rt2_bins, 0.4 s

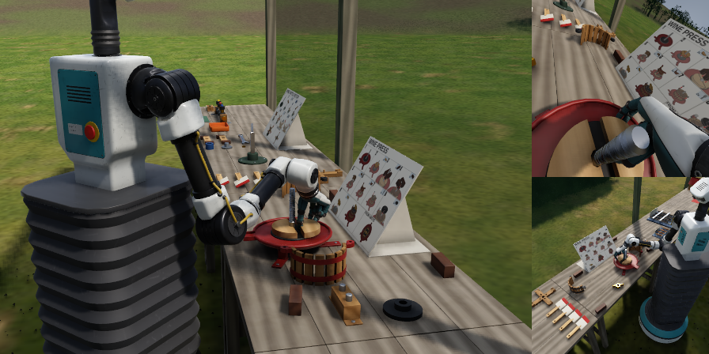R 478 -267 71, 1 19 -98, 100 -3 1, 51, tips 16 14 124, 24 80 126, 6 80 125, -10 43 57, -22 42 51. Base. Camera -939 -1078 684, 80 54 -28, 56 -83 -1

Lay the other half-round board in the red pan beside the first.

0 131 126 143 130 124 128 119 127 128 128 128 127 128 128 128 128 128 127 131 129 126 133 128 128 128
